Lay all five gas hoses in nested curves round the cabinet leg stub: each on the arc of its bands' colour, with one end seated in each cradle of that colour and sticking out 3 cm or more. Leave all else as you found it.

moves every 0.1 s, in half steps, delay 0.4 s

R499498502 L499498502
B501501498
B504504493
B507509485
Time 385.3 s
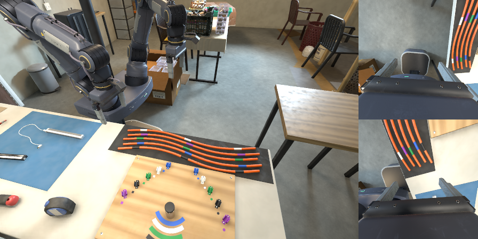C543 R431615380500600500458500409110e366530414 L494597435500600500458500409110e460532505

B511513477
B514517470
L499500502 B518521463
B522525456
B525529450
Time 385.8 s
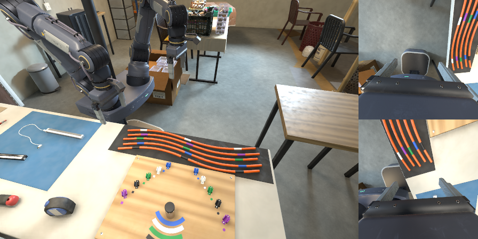C543 R430614381500600500454500411110e367530418 L496597433500600500455500411110e465533504

B528532443
B531535437
B533536435
B536540428
B537541427
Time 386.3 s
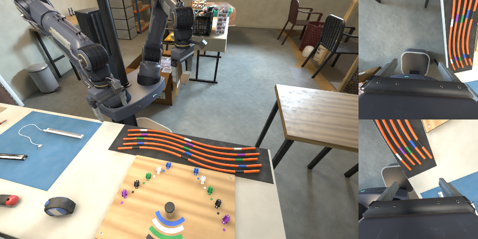C543 R429615383500600501441501419110e371530427 L502597424500600500442500419110e479533501

B540543422
B541544420
B542545418
B541545419
B543546415
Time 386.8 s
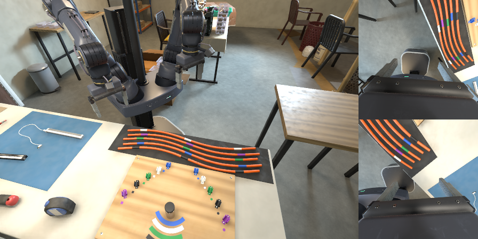C543 R428614387500600500422500437110e383530445 L509597408500600500422500437110e507533488

B543546416
B542545419
B540543422
B539542423
B536540428
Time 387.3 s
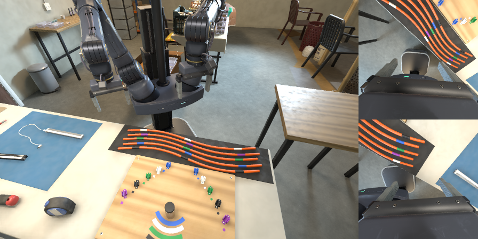C543 R428614392500600500406500465110e403530461 L512597386500600500407500464110e534533463

B535538431
B534537433
B531534438
B527531444
B524527452
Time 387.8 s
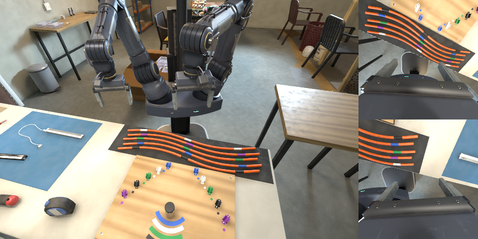C543 R429614397500600500400500496110e430530470 L507597365500600500400500495110e554533428

B521525457
B518521463
B514517471
B510512479
B506507486
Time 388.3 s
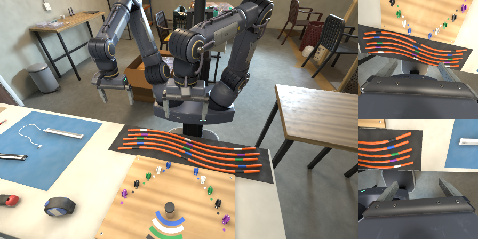C543 R431614399500600500401500515110e444530471 L502597354500600500401500514110e559532408

B503503494
hold
hold
R509494492498498501500 L515498500498502501500
R520488481496496501500 L534498499496504501500
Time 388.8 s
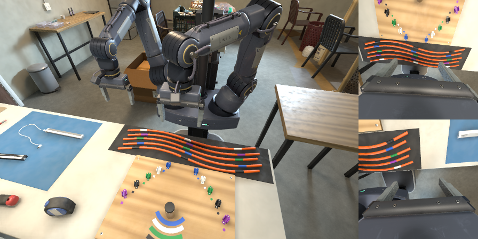C543 R432614400500600500403500523110e452530471 L498597349500600500403500523110e560532397

R535476464491494502500 L561496499491506502500
R548466449487490502500 L586494498486508504500
R562460437482488503500 L609494497484512506500
R569456428480486503500 L621494498482514505500
R566458432480486503500 L615494498482512505500
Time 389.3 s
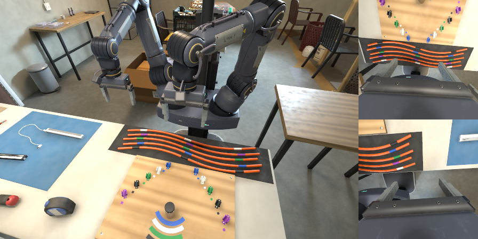C543 R434613397500600498402500521110e452530471 L503597348500600498403500525110e563531398

R560460436482488503500 L605494497484510506500
R552464444485490502500 L592496498486510504500
R543472454485490500500 L577496500489508503500
R533478464488492499500 L560496501493506504500
R527482472492494500500 L546496499493506502500
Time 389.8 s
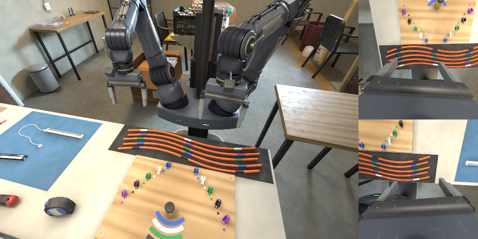C543 R451602379498598482400500509110e449530467 L532596347493598482406500535110e588528411

R518488482 L532498499496504501500
R509492492496498499500 L516498501
R505496497 L508498502
hold
hold
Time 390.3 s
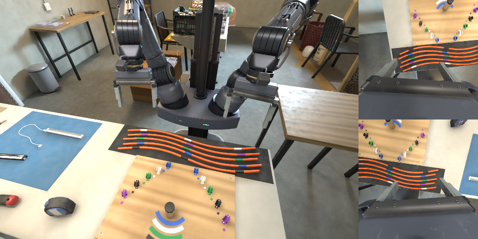C543 R460596368499596472400500502110e447530461 L550595346488596474409500542110e602530424

L501498502498500501500
hold
L499498502500500500500
hold
hold
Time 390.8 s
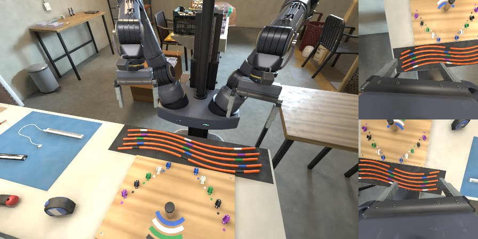C543 R461595367500596471400500501110e447530461 L551595346488596473409500542110e604530426

hold
hold
L501498502
R501498504
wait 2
R500498500
hold
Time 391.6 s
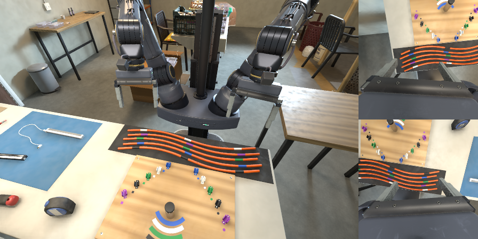C543 R461595367500596471400500501110e447530461 L551595347488596474409500542110e604530426

R499500504500496500460 L501502502500502500460
R498504506502490501460 L505506504501506498460
R495512509504480501460 L508512507502514499460
R492522512506466502500 L512520508505522497500
R487532517508452502460 L519530508507532496460
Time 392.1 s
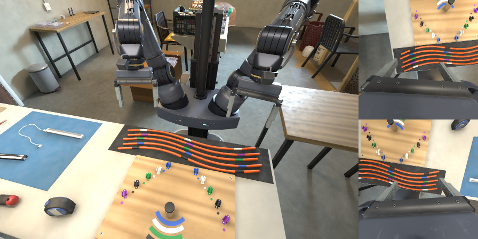C543 R461595367500596471400500501110e447530461 L551595347488596474409500542110e604530426

R485538523510444503460 L522538511510538495460
R483542524512438503460 L524542511509542492460
R483544524511434505460 L526544512507544492460
R483546524510434509500 L526546512507544490473
R483548524510436509500 L526548512507544490500
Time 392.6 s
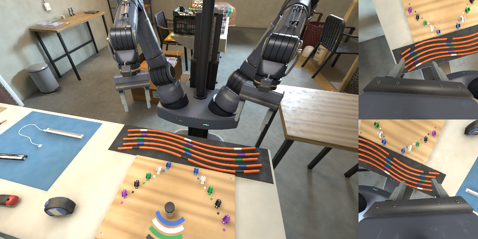C543 R458602371508597478406500465055e447529460 L555602348485597483422500563056e603530425

R483548524508436509500 L524548509507542490500
R483550524505436510500 L524550511505542489500
R483554524505434512500 L526554512503544488500
R483556522503438511500 L526556512503542490500
R484556520501444511500 L522556509501536490500
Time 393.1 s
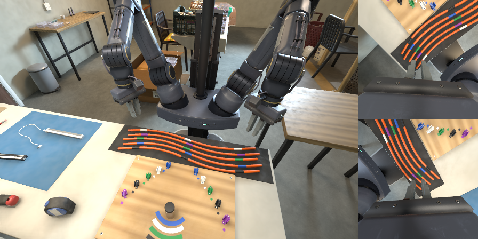C543 R454614376510599493439500421015e446530455 L562614351489599494451500587015e600529421

R486558519502452509500 L519558508501532490500
R492558514500464506500 L513558506500524494500
R496550507499482504500 L507550504499512498500
R499538504 L505540504
R499526502 L501526502
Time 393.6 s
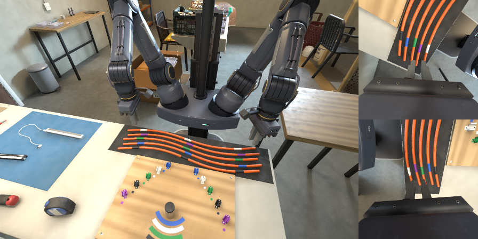C543 R449629382502600500492500400015e444530450 L568629353498600500487500599015e596529415

R499514502 L499512502500500500500
hold
hold
hold
R501512502 L499512502
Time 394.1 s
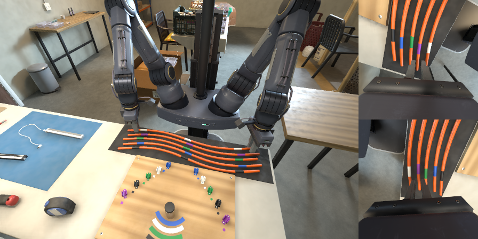C543 R448641383500600500504500400015e442532443 L569641353500600500496500600015e592530407

R501526502 L498526501
R502532501500502500500 L498532501
R501530502 L499532502
R501524502 L501526502
R502518501 L501518502
R502510501 L499510502
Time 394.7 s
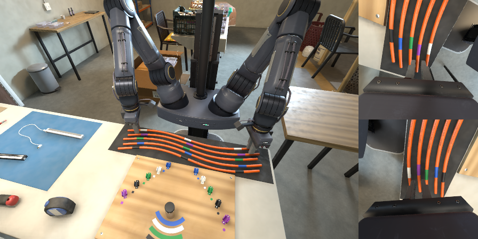C543 R448645383500600500504500400015e440533439 L569645353500600500496500600015e590530403

R499506502500500500485 L499506502500500500485
hold
hold
hold
hold
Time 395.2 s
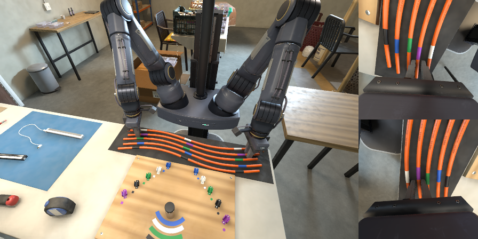C543 R449650383500600500503500400015e439534436 L569650353500600500496500600015e589532399

hold
R501496502 L500496500
R501486502 L500486500
R500470500 L501470502
R500442500 L501442502
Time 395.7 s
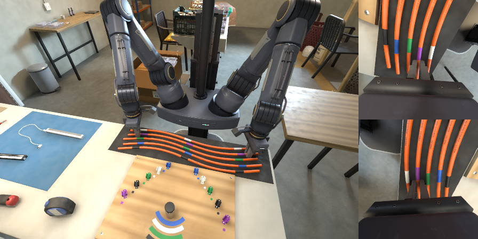C543 R449650383500600500503500400008e439534436 L569651354500600500496500600008e589532399

R500416500500502500500 L500416500500498500500
R497398489500510500500 L497398489500494500500
R494394471500522500500 L492394471500488500500
R488402442500540500500 L481402442500478500500
R483424416500552500500 L472424419500470500500
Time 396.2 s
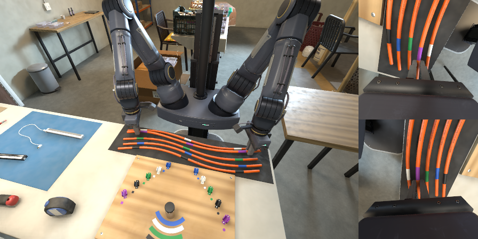C543 R449641383500600500503500400008e442532445 L569641353500600500496500600008e593530409

R481452392500562500500 L459450398502466501500e440508428
R485474379500568500500 L450474387500464500500
R492492379500566500500 L445492390498464499500
R499498381500564500500 L442498393498464499500
R504504378498564501500 L435504394500462500500
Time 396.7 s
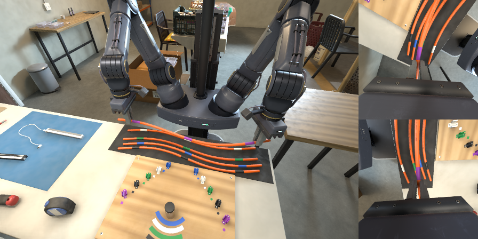C543 R446616368500600500470500405008e442532439 L564616339500600500477500597008e588530404

R508512379498564501500 L432514397499464502500
R512538393498556501500 L437538411498470501500
R514562410498546499500 L444560427498476499500
R509576442498530499500 L463576454498484499500
R505582470498516499500 L480582477498490501500
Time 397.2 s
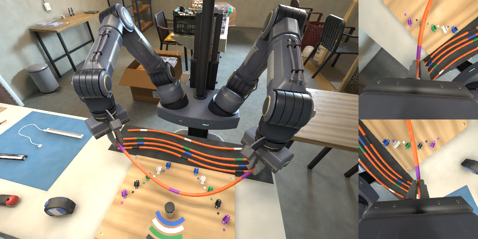C543 R444615338500600501424500435008e444541415 L549615312501600501448500585008e572538384

R504578495 L494578498
R504570507 L502572509
R504556509 L504556509
R502544507 L502546507
R501532504 L501532502
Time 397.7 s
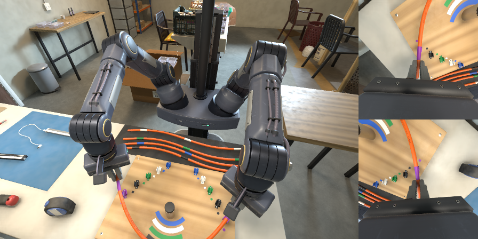C543 R447634317500600500405500467008e448556393 L537634295500600500432500573008e559555367

R499520502 L501520502
R499508502 L501508502
hold
R501498502
hold
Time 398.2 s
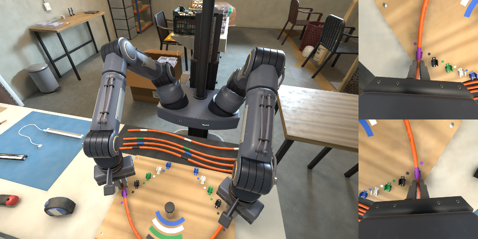C543 R447647318500600500406500467008e447559391 L537647296500600500432500573008e559557365

R502498501499500502518 L501498502500500500518
hold
hold
hold
hold
hold
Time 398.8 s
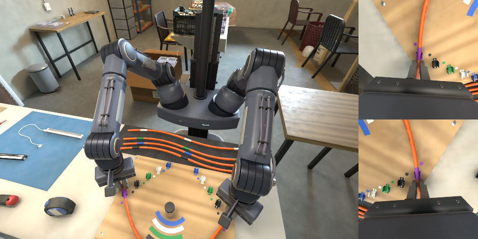C543 R447648318500600500406500467008e447559391 L537648296500600500432500573008e559557365

R499496502 L500498500
R499488502 L500488500
R501476504500498500500 L501474504500502500500
R499458516500488500500 L508456515500506500500
R499448533500476500500 L517448526500512500500
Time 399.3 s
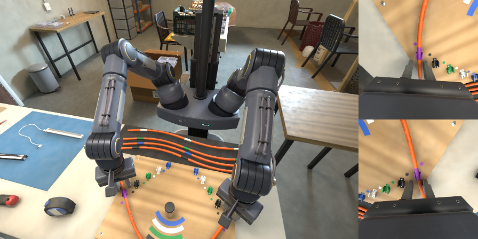C543 R447647318500600500406499467026e447559391 L537648296500600500432500573026e559557365

R496456551500460500500 L529458544500522500500e523456536
R493476567502446501488 L536476556500530500488
R493488575502438501500 L542488562500534500500
R494496577500436500500 L544496563500534500500
R494498577501436498500 L544498565500534500500
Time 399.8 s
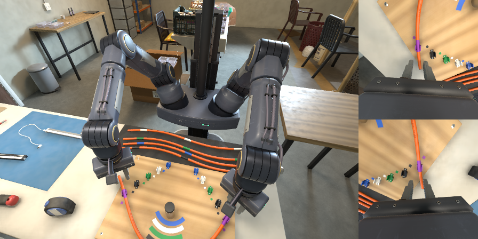C543 R447638323500600499411499455026e446554396 L540638300500600500437500578026e561552369

R492498577502434499500 L544498565500534500500
R493498575502436501500 L542498562500534500500
R494500571500442500500 L539500559502530501500
R494502563500448500500 L535502552502526499500
R495506553500456500500 L531506544501524498500
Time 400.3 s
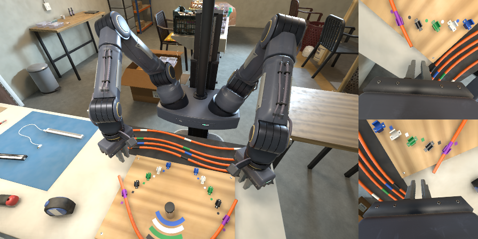C543 R445636343500600500452500412014e440544412 L551636317500600499465501594014e572540381

R496512543500466500500 L523512536500520500500
R499514533500474500500 L517514528500514500500
R499514518502486501500 L510514515
R500512508502496501500 L505514506500502500500
R499508502500498500500
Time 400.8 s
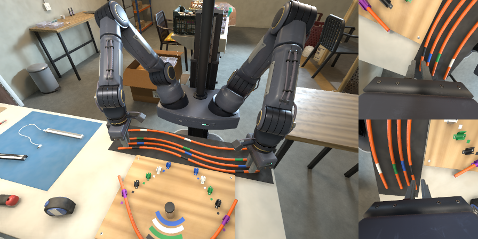C543 R443638360500600500499500400014e436539426 L561638330500600500491500600014e582535391

R499502502
hold
hold
R498512501500502500500 L499512502
R498526501500504500500 L498526501500498500500
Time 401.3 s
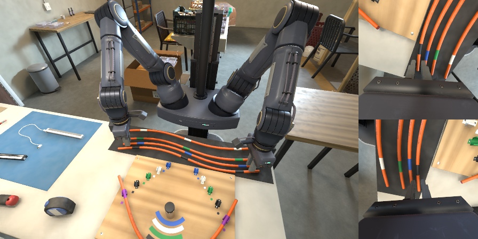C543 R443641363500600500509500400014e435539428 L562641333500600500496500600014e584534392

R498532501 L498532501
R500530500 L499530502
R501524502 L499526502
R501520502 L501520502
R499512502 L501510502
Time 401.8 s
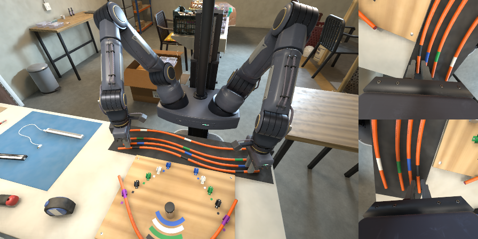C543 R442645363500600500508500400014e435539427 L562645333500600500495500600014e583535390

R499504502500500500486 L499504502500500500486
hold
hold
L502498501
hold
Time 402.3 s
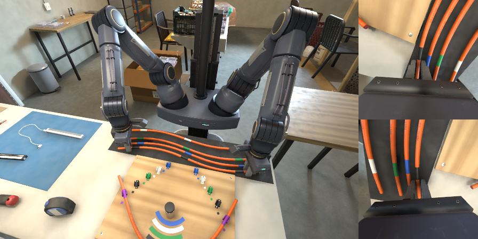C543 R442650363500600500507500400014e434542423 L562650333500600500495500600014e582537386

hold
R502498501 L499496502
R502486501 L499486502
R502470501 L502470501
R499444502 L502444501
R499418502500502500500 L500420500500498500500
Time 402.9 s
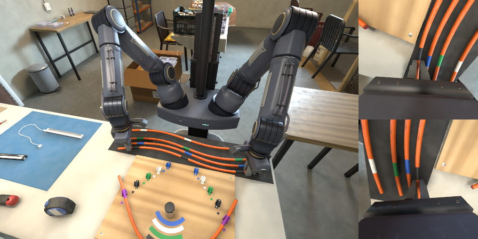C543 R442650364500600500507500400008e434542423 L562650333500600500495500600008e582537386

R499398496500512500500 L499400498500492500500
R498390487500526500500 L497390489500484500500
R498400472500544500500 L491398474500474500500
R499422460500558500500 L483422464502466501500
R504448451500566500500 L475450457502460501500
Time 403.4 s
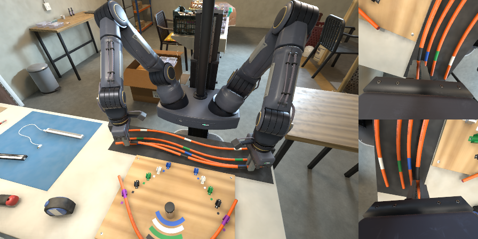C543 R442636363500600500506500400008e437537432 L562636333500600500493500600008e585533395

R506470450500566500500 L471470458500460500500e460508472
R514484446500566500500 L464484460500460500500
R520494445500566500500 L457496460498460499500
R528500441498568499500 L451500461498460499500
R532502441498568499500 L446502463500460500500
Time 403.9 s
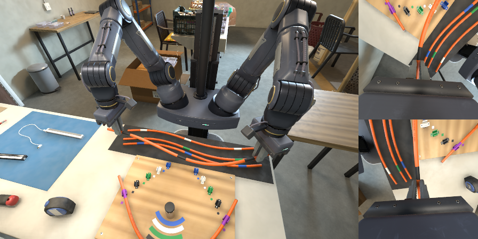C543 R442615355500600500464500407008e440536430 L558616325500600500468500595008e583532395

R537510438498568499500e520526437 L440510464500460500500
R541526439500564500500 L437526465499460502500
R541552445500558500500 L440552470498466501500
R536572454498548501500 L448574477498472499500
R522574475498530501500 L468574489500482500500
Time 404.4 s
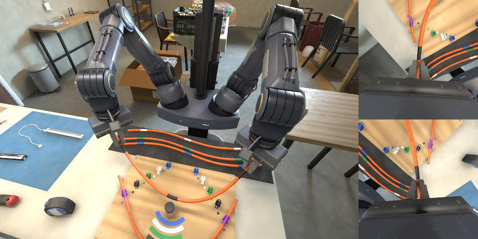C543 R449614337500600500413500452008e445541412 L544614313501600501432500574008e568538384

R510568493498514499500 L486568498
R507566506 L500566508
R505566512 L502566515
R503556511 L503554511
R500542506 L502542507
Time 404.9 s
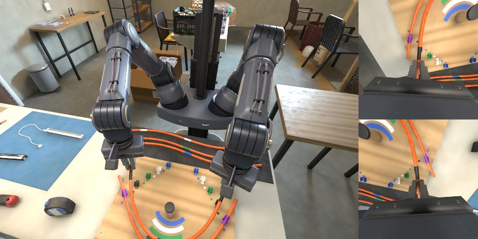C543 R457631325499600501400500492008e450549399 L531631306501600501416500554008e558546375

R501528504 L501528502
R501518502 L501518502
R499508502 L501510502
R499502502
hold
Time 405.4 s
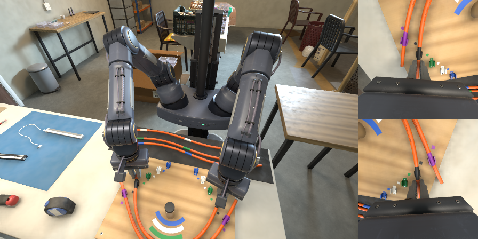C543 R458645327500600500400500493008e449551397 L532645309500600501416500554008e557549373

hold
R499500502500500500518 L499498502500500500518
hold
hold
hold
R502498501
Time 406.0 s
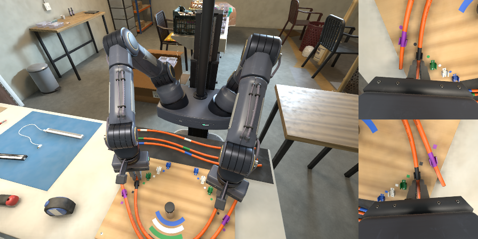C543 R458648327500600500400500493008e449552396 L532648309500600500416500554008e556550372

hold
R501492502 L502494501
R501482502 L502482501
R500468508500494500500 L506468508500502500500
R496452520500482500500 L513454518500510500500
